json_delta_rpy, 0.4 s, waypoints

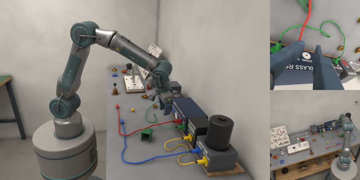R 560 -25 107, 12 35 -93, -35 89 29, 28. Base. Camera 425 -893 586, -2 92 -40, 100 2 0

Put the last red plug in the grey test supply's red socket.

{"arm": {"position": {"x": -82.5, "y": 57.8, "z": -0.6}, "rotation": {"roll": 0.5, "pitch": 0.4, "yaw": 26.3}, "grip": 0.37}, "base": {"forward": 0.1, "left": 0.0, "turn_left": 0.0}}
